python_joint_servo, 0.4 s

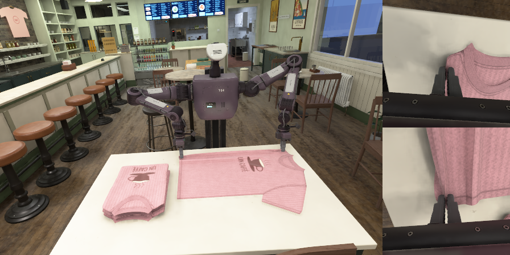R joints 107 68 -126 142 -69 -19 -114, 309 -228 23, 13 1 -99, 99 7 13, 4. L joints 19 121 -56 138 -40 -6 30, 266 404 23, 13 1 -99, 99 6 13, 4. Torso joints 666. Base. Camera 1467 -55 752, -91 -8 -42, -5 100 -7
right.servo_j([1.874, 1.181, -2.204, 2.486, -1.202, -0.332, -1.989])
right.gripper.move(0.004)
left.servo_j([0.329, 2.111, -0.971, 2.410, -0.692, -0.110, 0.531])
left.gripper.move(0.004)
torso.move(0.666)
base.move(0.000, 0.000, 0.000)

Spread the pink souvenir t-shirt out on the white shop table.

right.servo_j([1.874, 1.183, -2.205, 2.489, -1.202, -0.335, -1.988])
right.gripper.move(0.002)
left.servo_j([0.331, 2.114, -0.975, 2.412, -0.688, -0.112, 0.530])
left.gripper.move(0.003)
base.move(-0.001, 0.000, 0.000)
